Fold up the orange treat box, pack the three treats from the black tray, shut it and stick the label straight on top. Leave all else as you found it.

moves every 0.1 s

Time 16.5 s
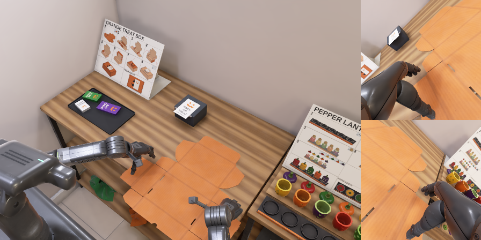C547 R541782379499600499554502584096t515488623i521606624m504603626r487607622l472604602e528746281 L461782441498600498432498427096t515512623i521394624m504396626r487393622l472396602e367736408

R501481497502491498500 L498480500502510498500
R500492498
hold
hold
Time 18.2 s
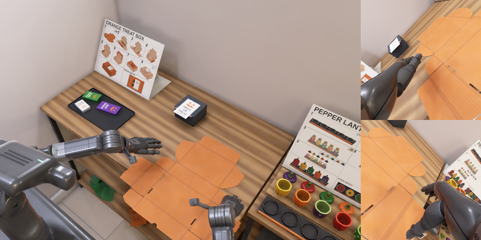C547 R541777379500600500547499588096t516488623i521606624m504606625r487607622l472604602e530744279 L461777441500600500425500433030t557397575i527357598m504347602r483355598l461381590e365734409

Rt557554489i503525486m500519496r499512496l498504497 Lt499499499l499496495
Rt553580469i505535476m501533487r497525488l494507495 Li500499498
Rt516588454i505528477m501534483r496527484l491513489 Li500499499
Rt486565462m501522486r497519486l490515486 Li500500499
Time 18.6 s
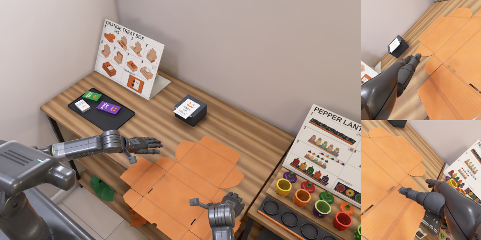C547 R541777379500600500547500588056t581567595i526638604m504640614r485630611l467609599e530744279 L461777441500600500425500433030t556396574i527356596m504347602r483355597l461379588e365734409

Ri501505494m500511491r498510492l494511489
Rt488512493m500507493r499509491
Rt492505497m500505495l498504495
R507497502501495500500l498505494 L503495495502500499500
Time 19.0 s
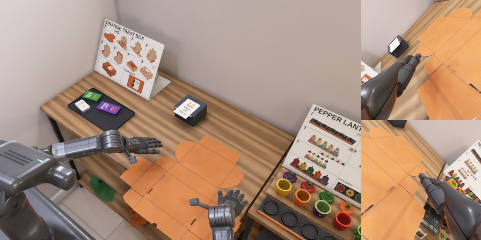C547 R541777379500600500547499588029t559602575i526640601m505653603r483644599l461618591e530744279 L461777441500600500425500433029t556396574i527357596m504347602r483355597l461379588e365734409

R519495508501488500500i500503496 L509488487504500496500
R530497509502483500500 L514494475506499493500
R532506505503481500500 L516511464507499493500
R532513501503481500500 L516524455507500493500i500500501
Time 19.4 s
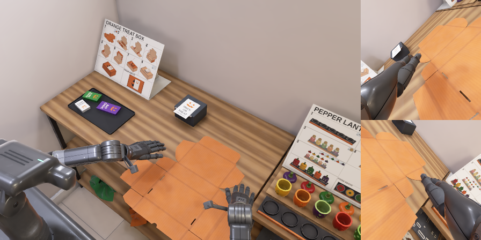C547 R551777382500600503526497596028t555604574i526640601m505654602r483645597l460621588e536739280 L466777432508599508427511433029t556396574i527357596m504347602r483355597l461379588e365739405

R531517499503481500500l500502497 L516528452506500493500
R529518499503482500500 L516528453506499492500e505529467
R529518500503482499500 L517528453507499492500
R527518502503481499500 L517528455507500493500
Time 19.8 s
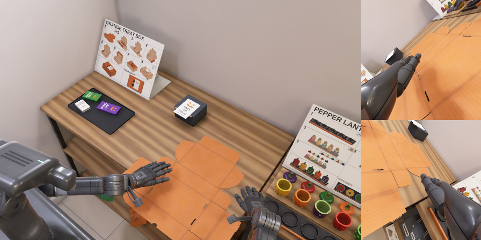C547 R565786382499600506499494600028t555604574i526640601m505654602r483645597l461621588e539735284 L474789412519597518429526434029t556396574i527356597m504347602r483355597l461379588e368752390

R526518502503481499500 L517528455507500493500
R524517502502483500500 L518527460506500493500
R521514503502485499500 L520524468506500494500e515515467
R518512503502486499500i501503496 L520521475505500495500e518511474
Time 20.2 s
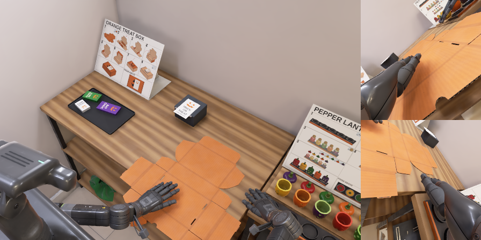C547 R575793383497600509474490596028t555604574i526640601m505654602r483645597l461621588e539732298 L482800396528592526432538437029t556396574i527357597m504347602r483355597l461379588e373761374

R512509502501490499500 L515519483503500496500e514508480
L506518492e507504489
R500500499500499499500 L501514501504499496500e502502492
L501510505510499492500
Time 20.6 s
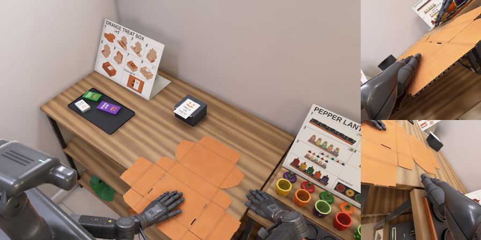C547 R578795384496599510465489593028t555604574i527640601m505654602r483645597l461621588e539728307 L487807392532589531435545439030t556396574i527356597m504347602r483355597l461379588e377763367

R499499499 L502508506514500490500i500499499l499498497
L503508507514500489500i500501500
L504508508515500488500i500500499l499498496
L504507508515500488500i500501500l499498496
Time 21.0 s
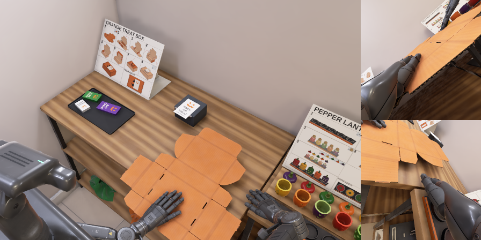C547 R578795384497599511465489593028t555604574i527640601m505654602r483645597l461621588e539728307 L489810395545575549444566451029t556396574i527357596m504347602r483355597l461379587e379764363

L505506509515500488500l499498496
L505505509514500488500i500500501l499498496
R494500511 L504502507511500491500i500501501m501500501l499498496
R485502528 Li500500501l499498495
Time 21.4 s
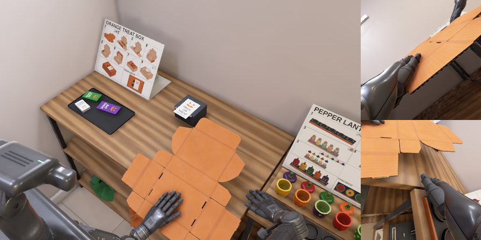C547 R578796385497599511465489593028t555604574i527640601m505654602r483645597l461621588e538728308 L492812398556556561455583466030t556396574i527356597m504346601r483355597l460378587e387764366

R476502540 L500499502501500499500l499498496
R471502541i500503496 Lm500500499l500498497
R468501538 Lt500501501i500500499m500499498l500499499
R466500534 Li500499498m499500500
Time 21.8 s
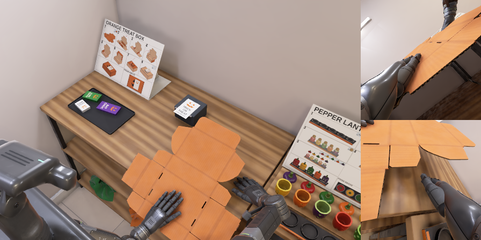C547 R566797402496599510465489593028t555604574i526640601m505654602r483645597l461621588e532725322 L492812399556555562456583467030t556396574i527356597m505346601r483355597l460378586e388764366

R465500532 Li500501500l500498498
R463501533 Lt499500500i500499499l500498497
R474499524 L497499499496500503500
R488498511 L495498496490500508500
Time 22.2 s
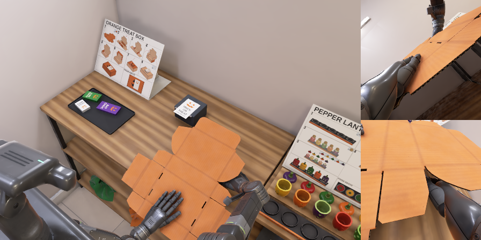C547 R552797415497599510465489593028t555604574i526640601m505654602r483645597l461621588e525726328 L492811398556557560455582465030t554396575i527356597m504346602r483355597l460377585e387764366

R498499501 L494496493487499511500i500499498m500499499l499499499
L494494492485499512500m500499499
L494493492485500512500t501500500r500501502
L494494494485500512500r500502503l500499498
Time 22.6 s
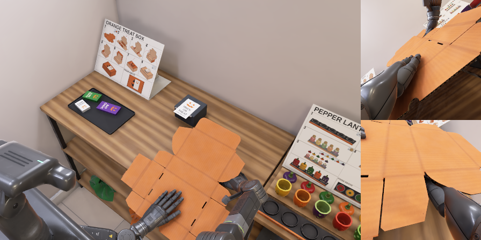C547 R552797415497599510465489593028t555604574i526640601m505654602r483645597l461621588e525726329 L489810395545576548443565449032t554396575i526355596m504343598r482353595l460376584e378764361

L495496495485500512500i501501500m501502502r500503503
L495500495486500512500i501501499r500504504
L495503496487500513500i501501499l500499499
R500499501l500499500 L495505496487500514500i501500497m501505505
